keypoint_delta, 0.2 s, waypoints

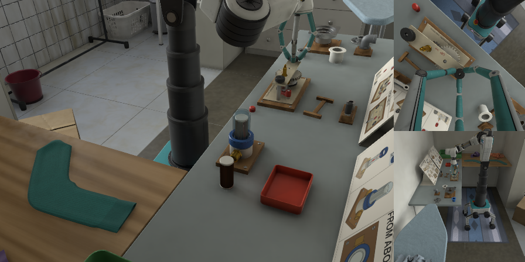R 280 468 1079, 0 100 0, 30 0 95, 22, tips 0 -16 198, 15 9 199, -16 9 199. Base. Camera 1377, -3 56 83, 100 5 0

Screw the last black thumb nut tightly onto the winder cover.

R500496500507500495492500507t500500500i501501500m499501500
